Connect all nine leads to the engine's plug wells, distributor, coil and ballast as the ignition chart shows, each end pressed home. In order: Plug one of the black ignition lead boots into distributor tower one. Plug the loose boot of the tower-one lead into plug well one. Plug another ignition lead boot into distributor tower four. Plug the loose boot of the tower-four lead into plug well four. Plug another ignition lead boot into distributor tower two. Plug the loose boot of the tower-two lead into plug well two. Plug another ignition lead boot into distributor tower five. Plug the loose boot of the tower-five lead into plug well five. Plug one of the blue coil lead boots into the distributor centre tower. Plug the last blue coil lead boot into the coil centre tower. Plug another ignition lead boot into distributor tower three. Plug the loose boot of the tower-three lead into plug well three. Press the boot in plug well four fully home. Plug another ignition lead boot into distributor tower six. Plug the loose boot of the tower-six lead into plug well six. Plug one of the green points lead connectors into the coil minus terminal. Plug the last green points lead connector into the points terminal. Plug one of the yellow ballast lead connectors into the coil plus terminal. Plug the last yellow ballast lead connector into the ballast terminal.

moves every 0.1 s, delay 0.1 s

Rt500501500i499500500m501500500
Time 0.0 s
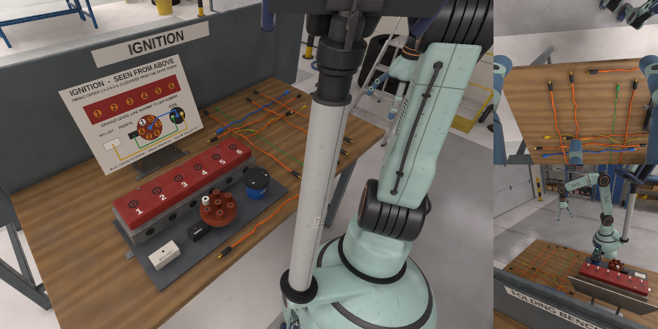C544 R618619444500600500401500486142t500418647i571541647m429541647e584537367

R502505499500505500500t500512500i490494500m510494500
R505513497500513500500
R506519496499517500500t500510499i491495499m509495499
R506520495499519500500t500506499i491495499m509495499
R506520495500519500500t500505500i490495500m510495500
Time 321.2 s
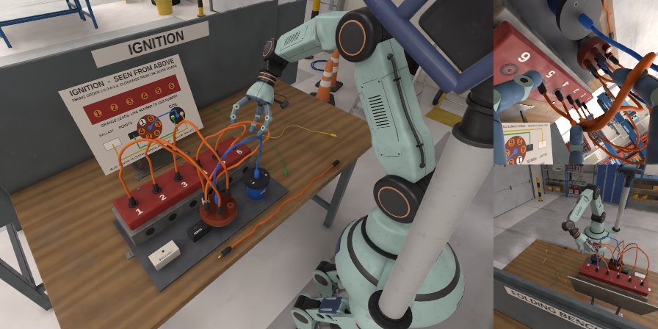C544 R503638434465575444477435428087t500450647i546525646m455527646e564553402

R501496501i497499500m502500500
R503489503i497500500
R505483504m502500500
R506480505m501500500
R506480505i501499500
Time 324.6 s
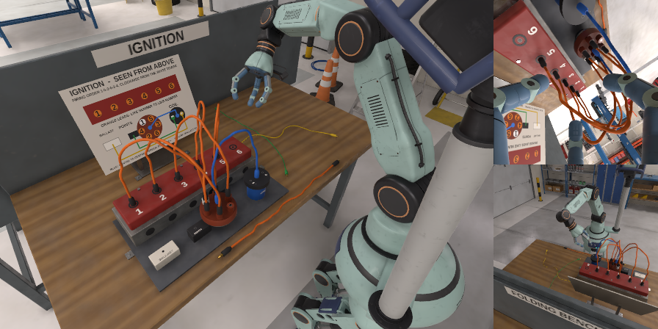C544 R498621444471578445487440421062t500462646i534520646m465520646e559559408

R453528507509488502500t500511500i490494500m510494500
R453529505510487502500t500511500i490494500m510494500
R453530502510487502500t500501500i498499500m502499500
R453530497509487502500t500506498i492495497m508496497
R454530492509486501500t500501500i498499500m502499500
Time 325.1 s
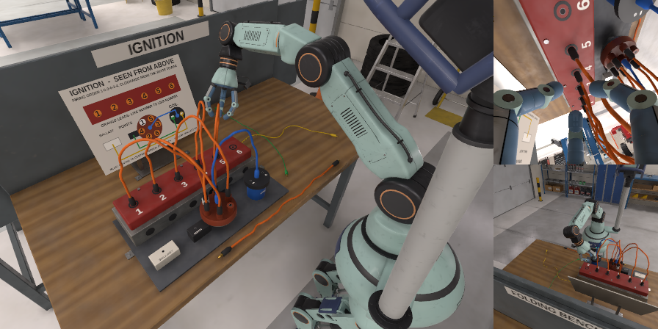C544 R472637447482586453509453412035t500474646i522513646m477513646e541580414

R458529483509485500500t500506499i493496498m507496498
R465528473508484497500t500501501i500500501m501500501
R477523464506486493500t500502499i496498499m503498499
R489518461505489489500t500498501i502501501m498501501
R500515466504493489500t500499501i502501501m499501501
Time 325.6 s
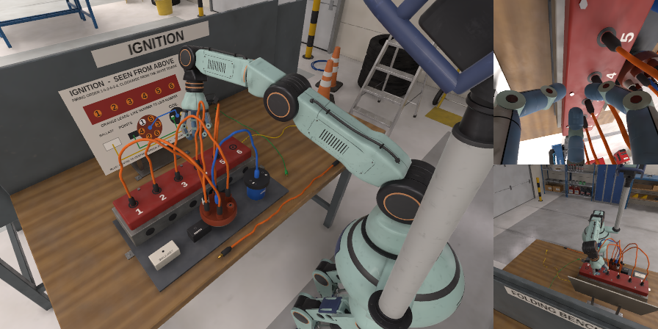C544 R456650436498592461530463412024t500479646i517510645m482510645e526597409

R505514474503497492500
R505507486502499496500
hold
hold
hold
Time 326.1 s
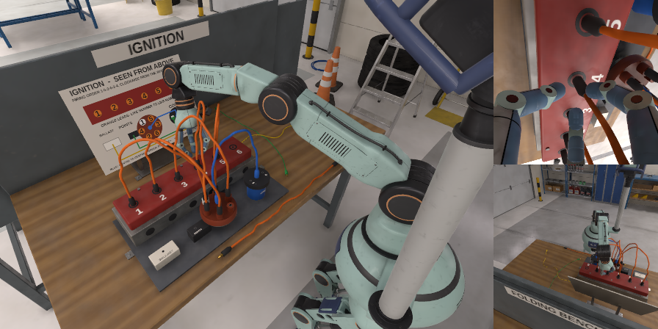C544 R457656425512593466531464412027t500478647i519511646m481511646e523592401

R501504497
R502508493
R503509492
R503509493
R503510492
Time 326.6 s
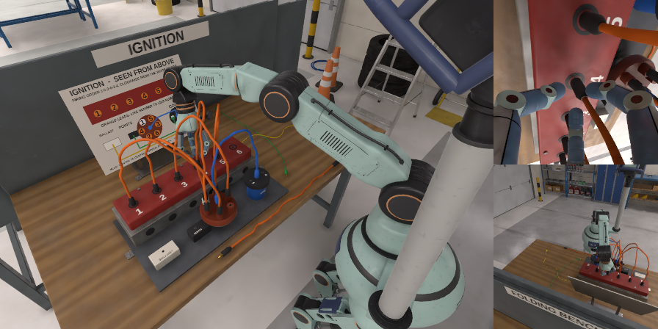C544 R458659423512593466531464412027t500478647i519511646m481511646e524589400

R503509492500501500500
R502505495
hold
R500500500
hold
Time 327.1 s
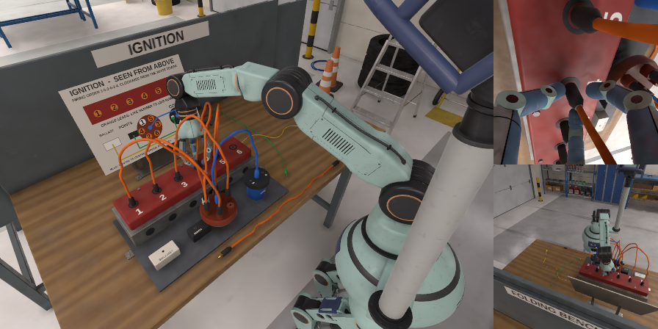C544 R459662420512593466530464412027t500478647i519511646m481511646e525586399

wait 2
Rt500504500i497499500m502498500
hold
Rt500504500m502498501
Ri498498500m503499500
Ri498498500m503499500
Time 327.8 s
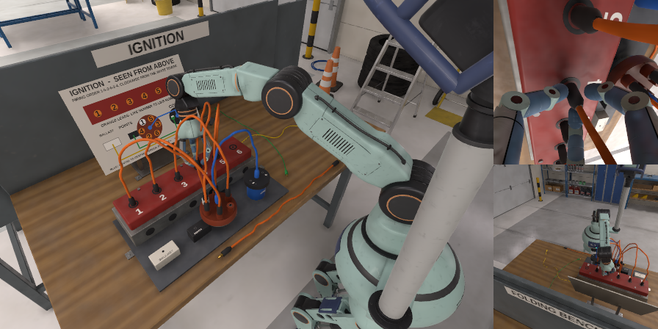C544 R459662420512593466530464412022t500482647i516510646m483510647e525586399

Ri498498500m503499500
Ri497499500m502498500
Ri497499500m503498500
Rt500501499
Ri497498500m503498500
Rm504498499
Rm504497498
Rt500502500i496498498m505497498
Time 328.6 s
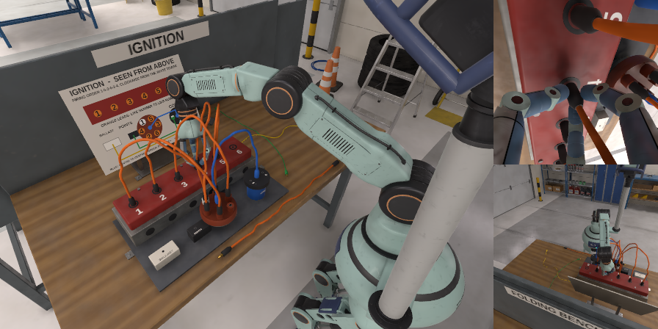C544 R459662420512593466530464412015t500483646i513507647m487507647e525586399

Rt500508497i489494494m512493494
Rt500513494i482490489m518490489
Rt500514492i480489487m520489487
hold
Rt500513493
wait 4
R500499500
hold
hold
R500501500
R500504500
R500506500
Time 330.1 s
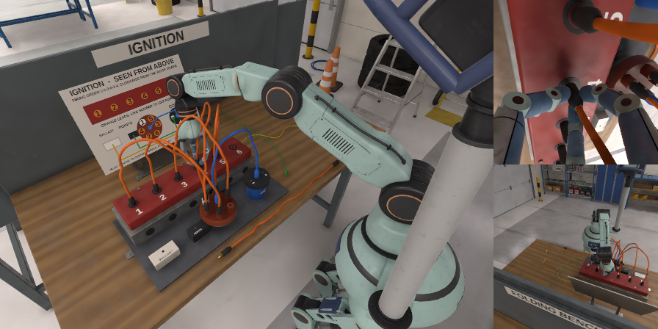C544 R459662420512593466530464412011t500485645i511506646m489506647e525586399

R500509500
R500511500
R500511500
R500510500
R500510500
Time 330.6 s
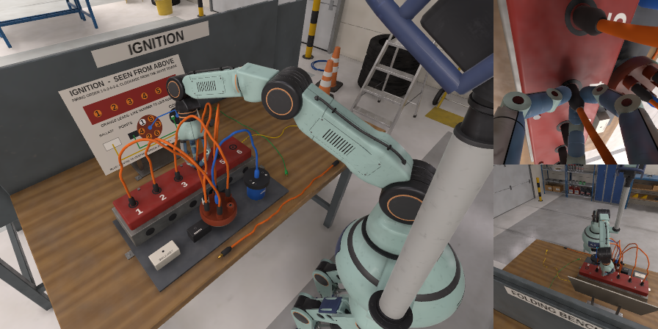C544 R459664420511593466531464412011t500486644i511508646m489508646e525587399

hold
hold
R501506499
R501502499
R500500500
R500497500
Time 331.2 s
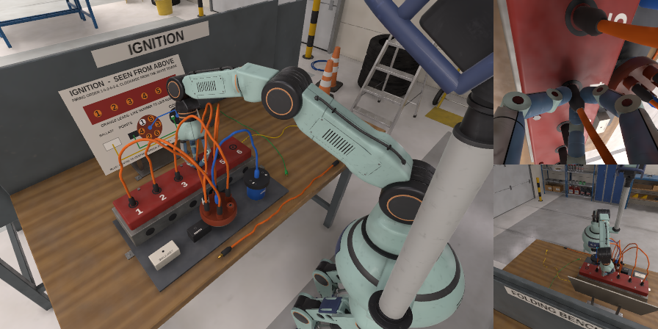C544 R459664420511593466530464412011t500486644i511508646m489508646e525587399

hold
hold
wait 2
R501497500
hold
R501497500
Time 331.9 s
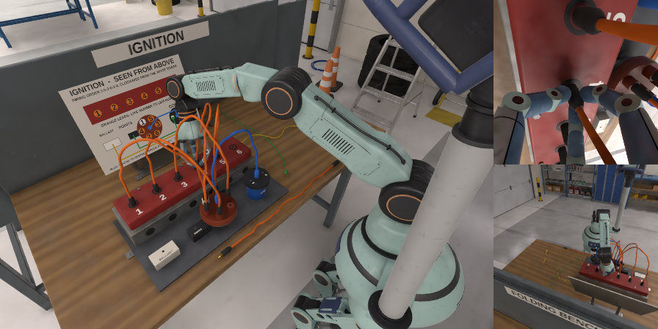C544 R459663420512593466530464412011t500485645i511507646m489507647e525586399

hold
Rt500514493i482490488m519490488
hold
Rt500507497i490495495m510495495
Rt500499500i500499500m500499500
Rt500498500i502501500m498501500
Rt500496499i503502499m497502499
Rt500495500i506504499m494504499
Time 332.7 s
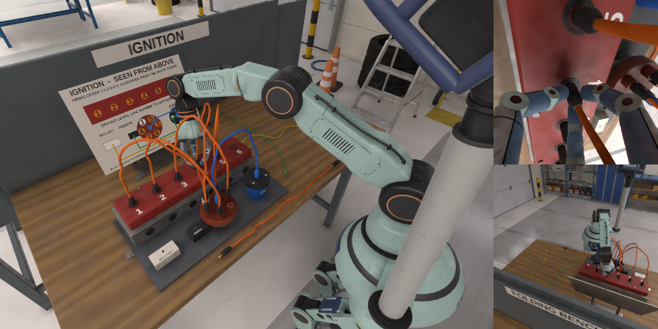C544 R459662420512593466530464412016t500482646i513507647m486507647e525586399

Rt500494501m494504500
Rt500499501m496503500
hold
R499498501
R498494504
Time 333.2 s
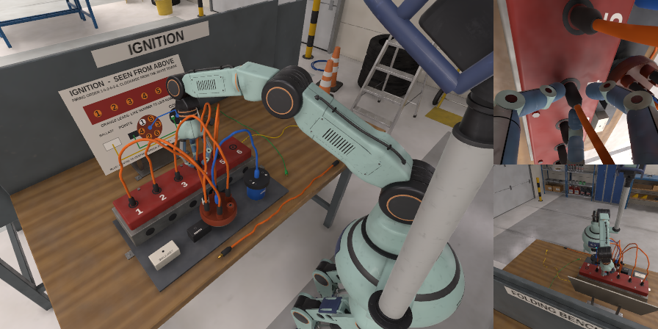C544 R459662420512593466530464412027t500479646i519511646m481511646e525586399

R497488509t500499500
R496482513
R495479514
R494478515
R496484512
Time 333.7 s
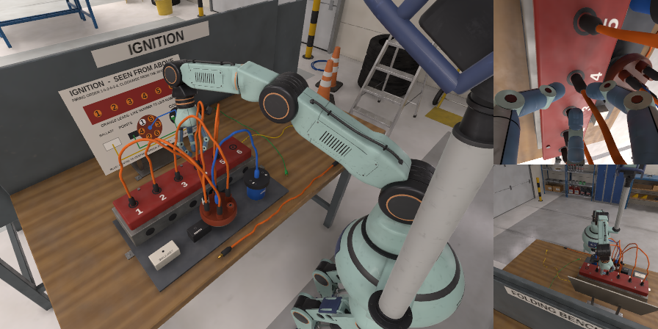C544 R456652426512593466530464412028t500478646i519511646m481511646e523594402

R499493505
hold
hold
hold
hold
hold
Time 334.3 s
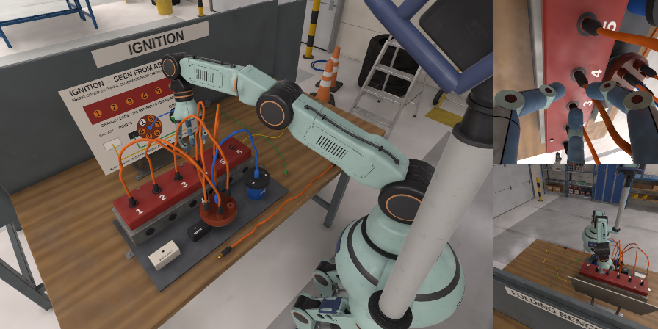C544 R456650428512593466530464412028t500478646i519511646m481511646e522598403

R500502500
hold
hold
hold
R497494509503506501500t500493500i507504500m494503500
R495489518507512502500
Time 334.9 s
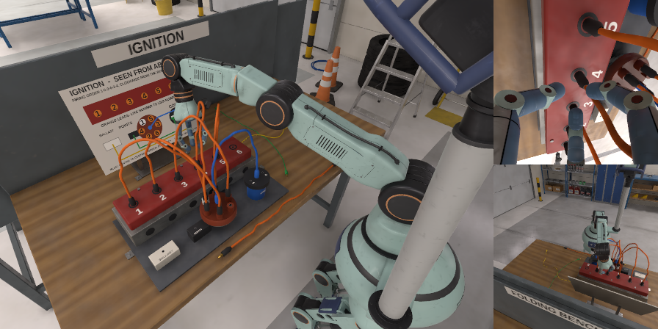C544 R456651428512593466530464412028t500478646i519511646m481511646e522598403

R499489525508514502500m495503500
R505490529508515503500
R515493535507516503500
R525496539506515503500
R535500538505514503500
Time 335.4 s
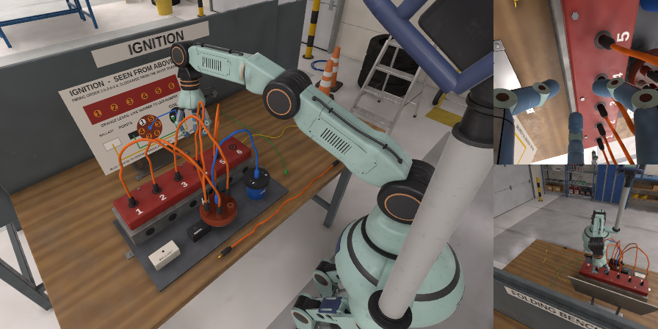C544 R459646444499598478504478403042t500471646i525515646m475515646e531586407

R541502532504512502500
R545503525504510501500
R548504521503509501500
R550505516503508500500
R551507512503508500500
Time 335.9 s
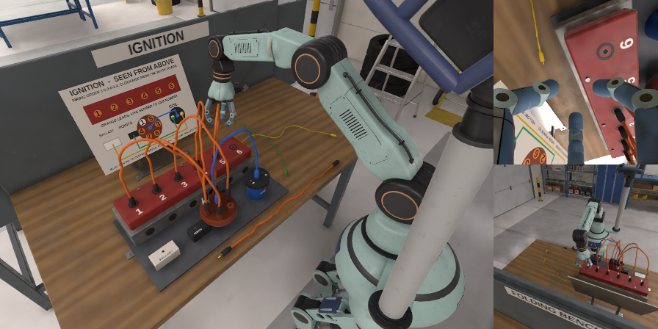C544 R483648460491599485484484403043t500471646i526515646m475515646e548566407

R552507507502508499500
R553506503502508498500
R553506499502508498500
R552507496502508498500
R551507493501508497500
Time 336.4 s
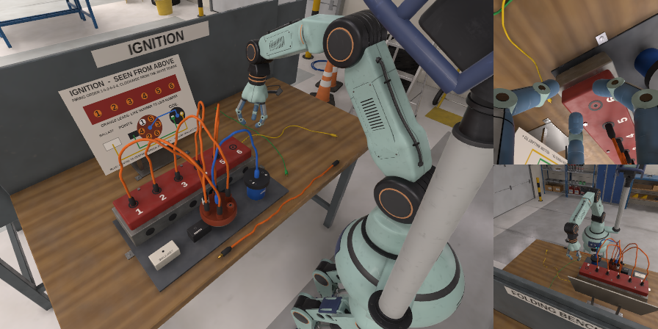C544 R512652462491599491469488406043t500471646i526515646m475515646e563553401

R551506491501508496500
R551506490501508496500
R551507488501508496500
R550508487501508495500
R550509487501509495500
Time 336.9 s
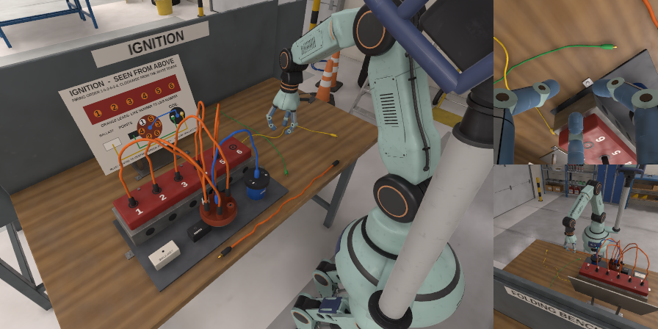C544 R537655457494600494456492411043t500471646i526515646m475515646e572546395

R550511487502510496500
R550514488502510496500
R549517489502510497500
R547520491502510497500
R547523492503511497500
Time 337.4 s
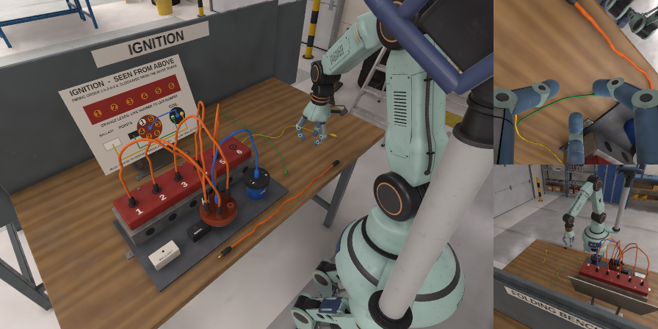C544 R567664450500600498438498422043t500471646i526515646m475515646e581542390

R544526493503510498500
R538531495503508498500
R531535497503507498500
R519533500
R509527502
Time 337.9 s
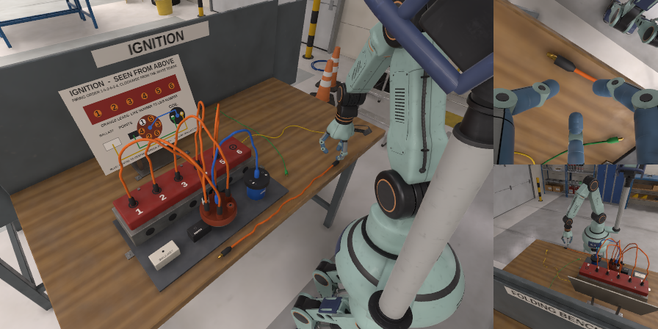C544 R588680447502600503426503433043t500471646i526515646m475515646e585546400

R503515502
R501505501
hold
hold
R501508503
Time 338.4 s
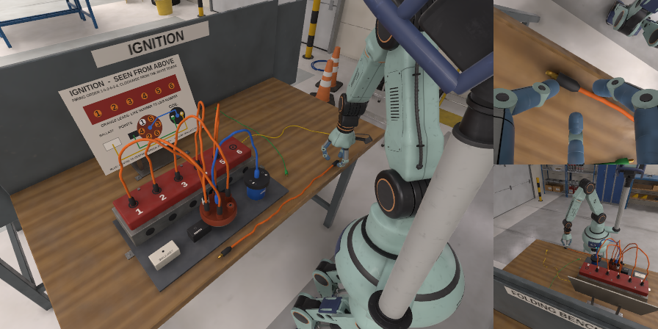C544 R589686448503600503426504432043t500471646i526515646m475515646e584548404

R503515506500501499500
R504515506
R504510504
R503507502
R502506502
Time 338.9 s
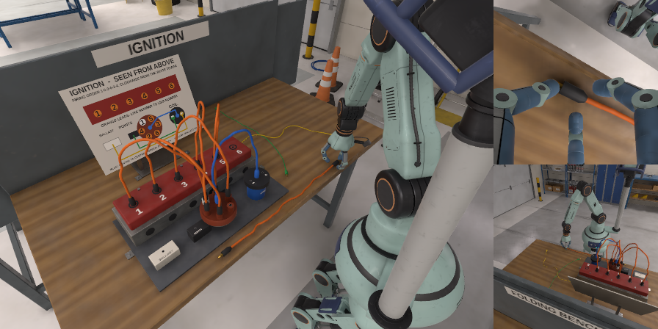C544 R591692450504600503426505433043t500471646i526515646m475515646e585552410

hold
Rt500499501
R500502499
Rt500500501
hold
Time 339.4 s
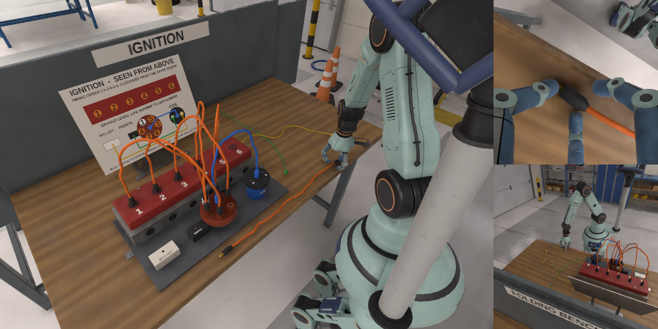C544 R592693451504600503426505433043t500470646i526515646m475515646e585552411

hold
hold
hold
Ri497498501m503498501
hold
Ri497498501m503498501
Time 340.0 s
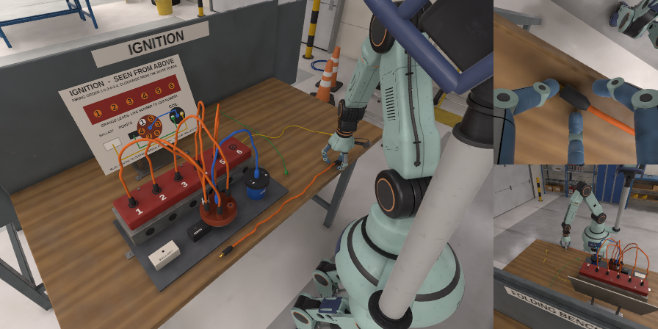C544 R592693451504600503426505433042t500470647i525515646m475515647e585552411

Ri497498501m504498501
Ri497498501m504498501
Ri496498500m505497499
Ri495497500m506496499
Ri495497499m506496498
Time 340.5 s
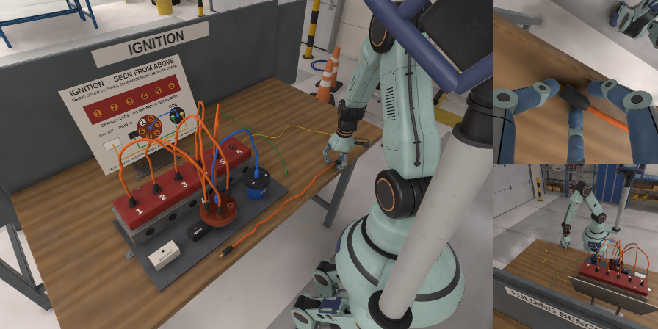C544 R592693451504600503426505433034t500470647i520512648m481511648e585552411

Ri494497499
hold
Ri497498499
Ri495497498m502499500
R500501500500500500500i495496497m503499500
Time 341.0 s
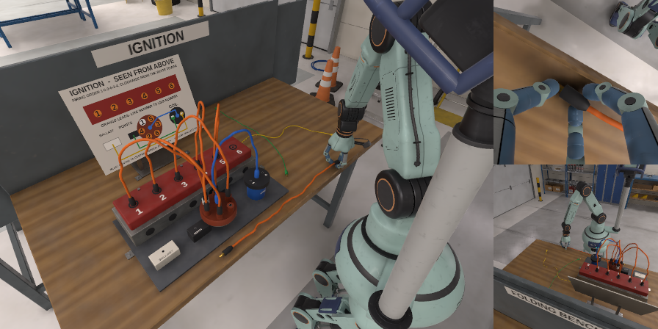C544 R592693451504600503426505433026t500470647i515509647m485508647e585552411

R500501499502500498500i495496497m504500500
R499501499504500495500
R499500499506500494500i495497498m505500498
R498500499506500494500i495498499
R498500499505500494500i496500499
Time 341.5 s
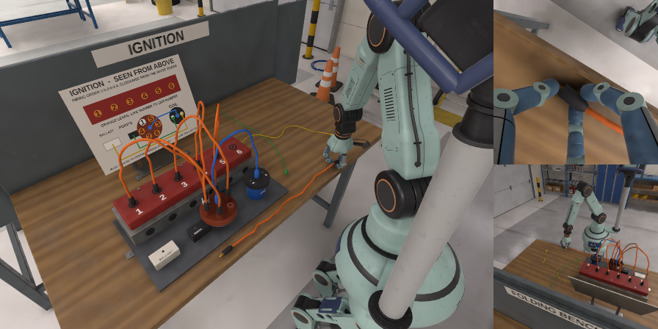C544 R592693451510599509426514434024t500470647i514507646m486508648e583552409

R498500498505500494500
R498500498505500494500i500503500m501499499
R498500498506500493500i499504500
R498500497508500491500i499504500
R498500498509500490500i497503499m502499499
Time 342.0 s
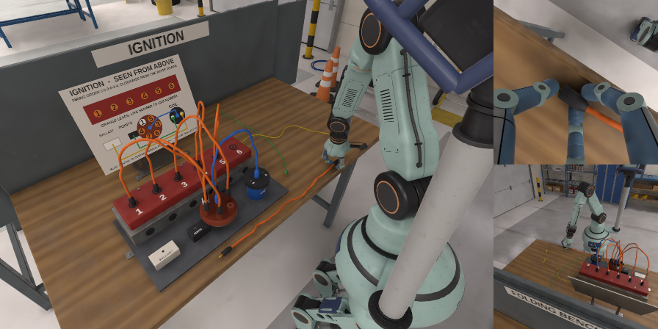C544 R591693450523596519429530436025t500470647i514508647m486508647e578552408

R498500499511500489500i497501499
R498501499512500487500i497500499m503499498
R497501499512500487500i498497499m504500498
R497501499512500487500i499496500m505500498
R499500499512500487500m505501499
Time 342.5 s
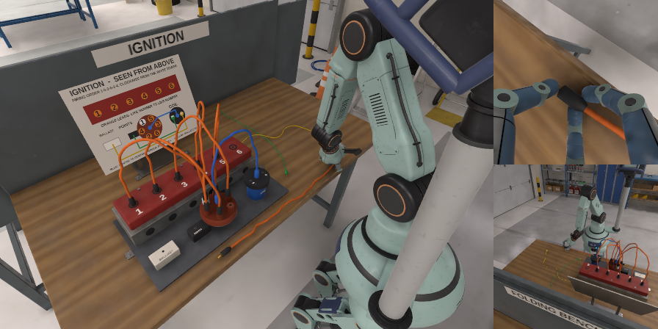C544 R591692450544581540440559446024t500470647i513509646m486507646e564558409

R499500498512500487500i498497500m504501500
R498501498512500487500
R498501499512500487500i499498499m500500501
R499501499511500487500i499497499m497498501
R499501498511500488500i499498500m497499501
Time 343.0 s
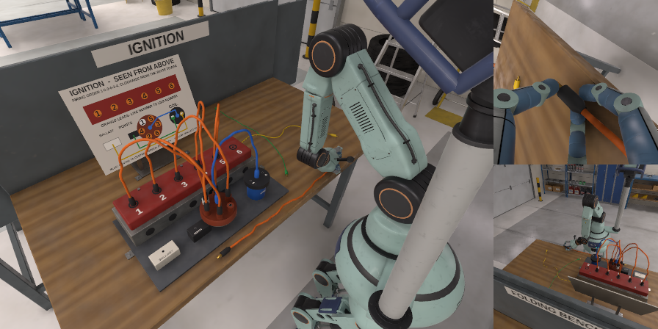C544 R590692450559560554456580460022t500470647i512505647m490509646e552568412

R499501499508500492500
Rm499500500
hold
hold
hold
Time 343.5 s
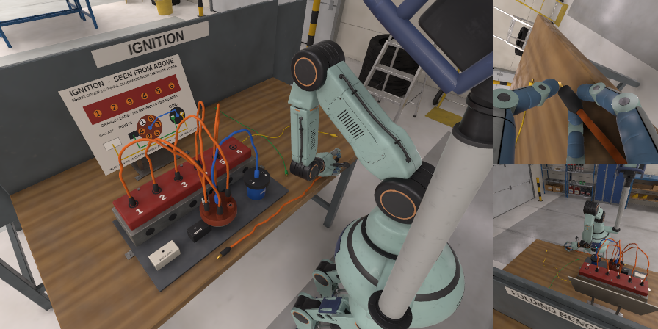C544 R590692449566546560466589469022t500470647i512504647m487508647e544576413

Rt500506500i498502500m502499500
Rt500503501i499503500
Rt500504501i500502500
Rt500505500i501502500m501499499
Rt500506499i501501500
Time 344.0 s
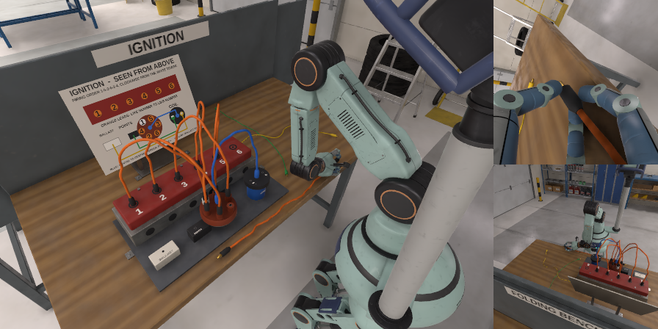C544 R590692449566546560466589469019t500475648i511506647m488507647e544576413

Rt500507499
Rt500507498m501499499
Rt500508497i499499499
Rt500508497m502498499
Rt500508497i497497498m503497498
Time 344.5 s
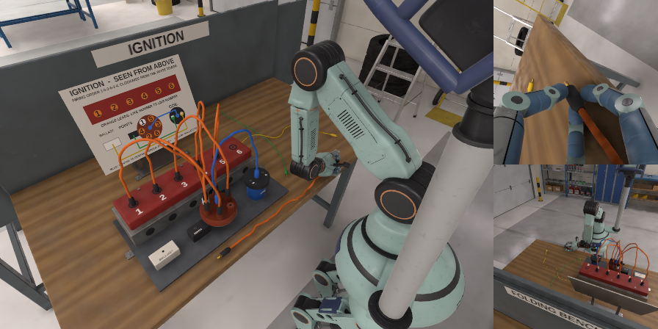C544 R590692449566546560466589469016t500482647i513508647m487508647e544576413

Rt500505499i496496498m504496498
hold
hold
hold
hold
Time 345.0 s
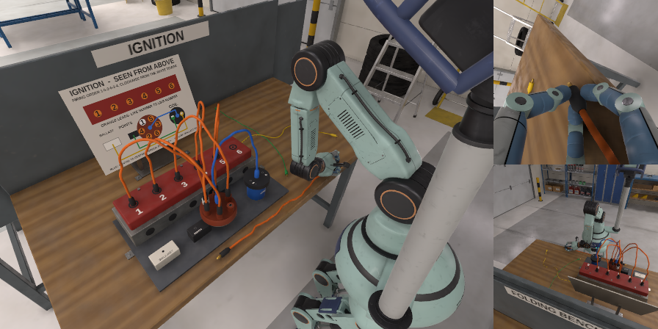C544 R590692449566546560466589469014t500485646i513507647m487507647e544576413

hold
hold
hold
hold
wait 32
R500491500t500502499i495498498m505498498
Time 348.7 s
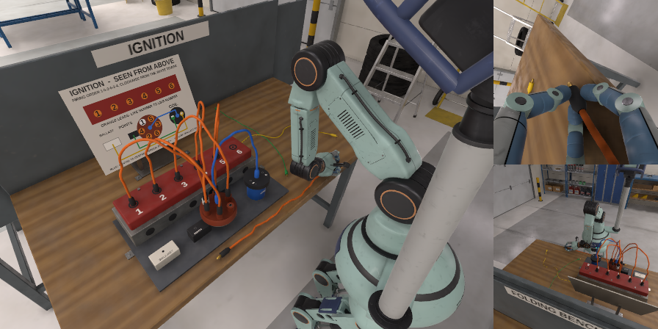C544 R590692449566546560466589469014t500485646i513507647m487507647e544576413

R500481501501501500500t500508497i488494494m512494494
R501470506502503500500t500513494i481490489m518490489
R503462513503505501500t500515492i480489487m520488487
R508457521505509503500
R511456527508513504500
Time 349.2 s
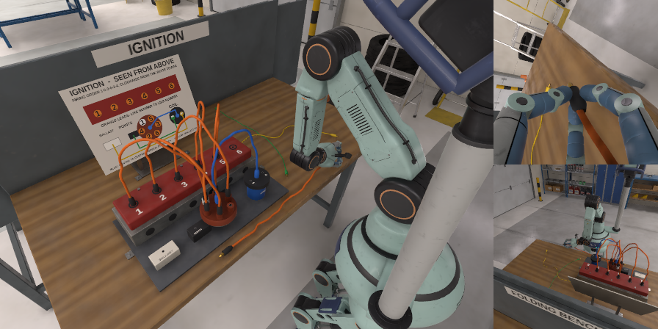C544 R591679452568545558464589473011t500487646i512507647m488507647e551564408

R514456530509514505500t500513493
R515456530509514505500
R517455529509514505500
R517455529509514505500
R518455528510513505500
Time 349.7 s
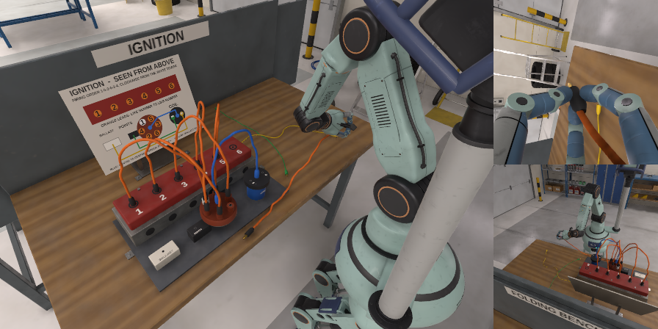C544 R599655467577545546451587497011t500487646i512507647m488507647e567551401

R518455528510512504500
R518456527509511504500
R517456527509511504500
R518455527510511503500
R518455528510510502500
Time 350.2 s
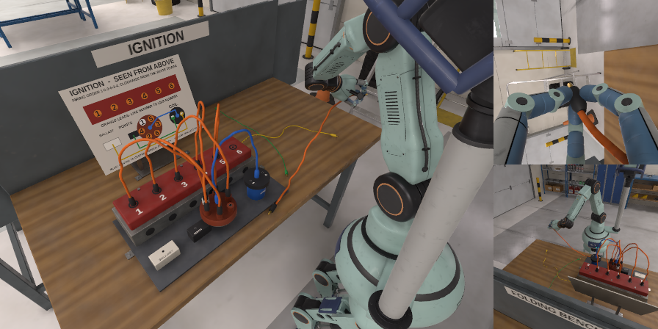C544 R610628483583545534445579527011t500487646i512507647m488507647e577545397

R517455527510510502500
R517455527510510502500
R517454527510510501500
R517455526510511500500
R517454524511512501500
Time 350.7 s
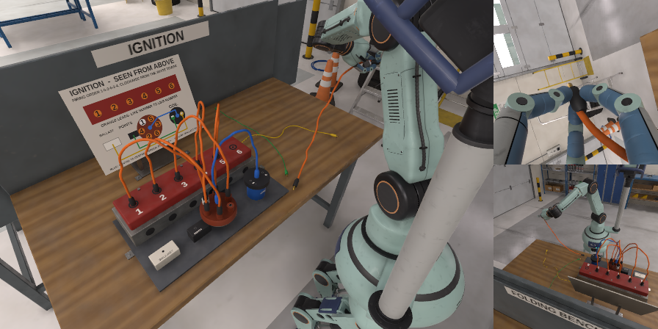C544 R619605496586544526449571549011t500487646i512507647m488507647e580547401

R515454521512512501500
R511455515513514501500
R505458506513514501500
R494463492512514502500
R483469479511514503500
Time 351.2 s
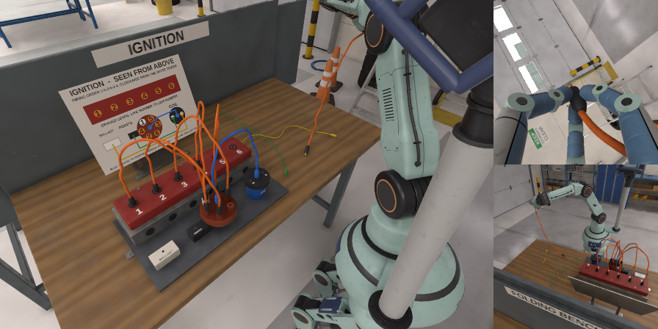C544 R625578504590543512464554576011t500487646i512507647m488507646e582553411

R474477468509512503500
R469484461506509502500
R468491456504507502500
R470495457503505503500
R482498473502503502500
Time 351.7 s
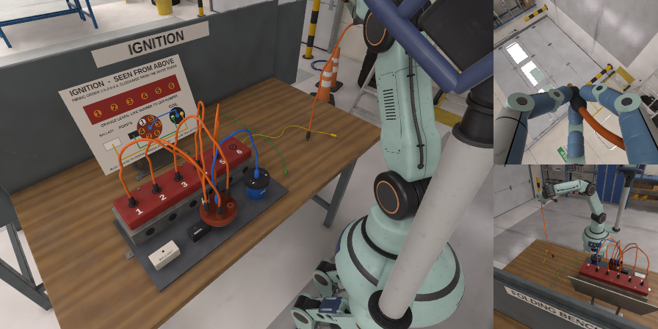C544 R612569487589546502476542587011t500487646i512506647m488507646e578548402

R494500491
hold
hold
hold
hold
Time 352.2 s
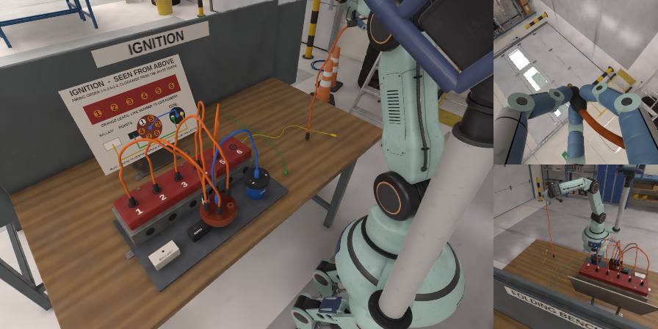C544 R607569480588547501478540589011t500487646i513506647m488507646e578545397

hold
hold
hold
hold
hold
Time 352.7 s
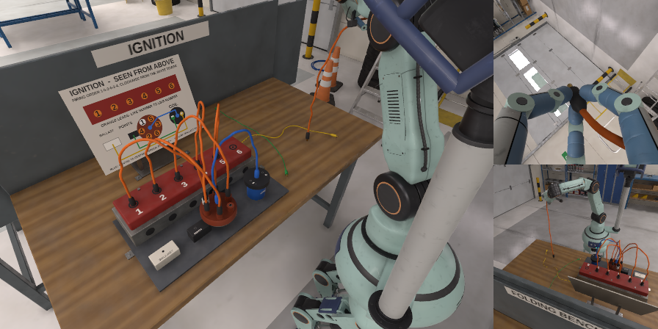C544 R607569480588547501478540589011t500487646i513506647m488507646e578546397

Ri479490487m519488488
hold
hold
hold
hold
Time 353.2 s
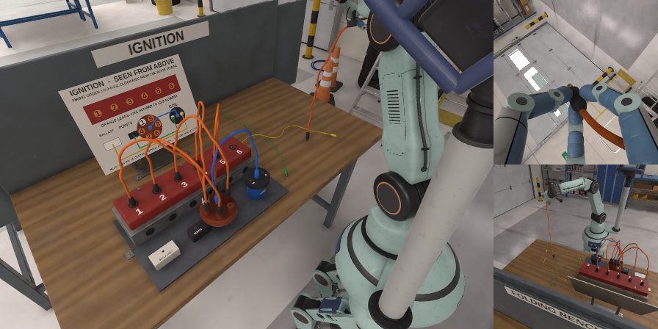C544 R607569480588547501478540589011t500487646i512506647m488507646e578546397

R487502480501501501500
R474505460502502503500
R470507451503502503500
R472510452503501503500
R475514454502501503500
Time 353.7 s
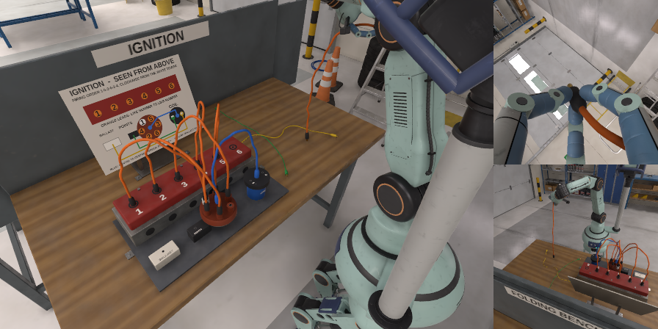C544 R597571464587550501478536590011t500487646i512506647m488507646e579539383

R475518454502501504500
R475522454502500505500
R476523456501500505500
R476526457501500506500
R476528458502499506500
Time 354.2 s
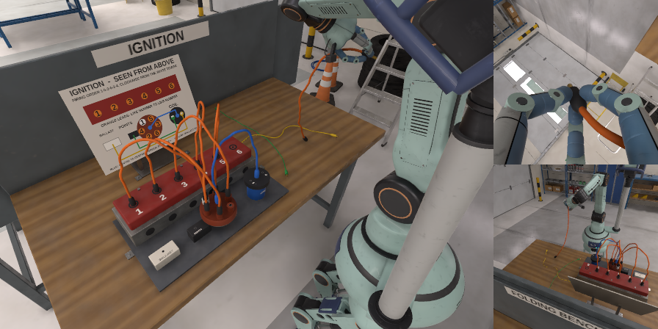C544 R583583440584555505474531592011t500487646i512506647m488507646e584535368

R477529458502499506500
R477529459501500507500
R477530460501500508500
R478531460501500508500
R479532459501500508500
